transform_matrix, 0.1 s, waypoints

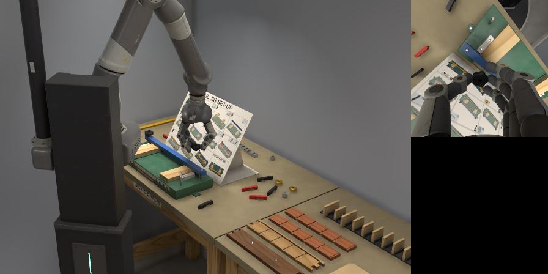R 320 -266 153, 2 3 -100, 9 100 3, 31, tips 0 -27 176, 30 21 177, 0 27 178, -30 21 177. Base. Camera -1614 -621 1053, 90 15 -40, 17 -99 0
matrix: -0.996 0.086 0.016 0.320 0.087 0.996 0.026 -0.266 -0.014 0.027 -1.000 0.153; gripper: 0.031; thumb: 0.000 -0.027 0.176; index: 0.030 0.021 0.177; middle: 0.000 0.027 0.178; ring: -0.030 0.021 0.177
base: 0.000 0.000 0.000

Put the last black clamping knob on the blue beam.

matrix: -1.000 -0.007 0.014 0.275 -0.007 1.000 0.019 -0.291 -0.014 0.019 -1.000 0.135; gripper: 0.016; thumb: 0.000 -0.021 0.174; middle: 0.000 0.020 0.176; ring: -0.030 0.020 0.177
base: 0.001 0.000 0.000
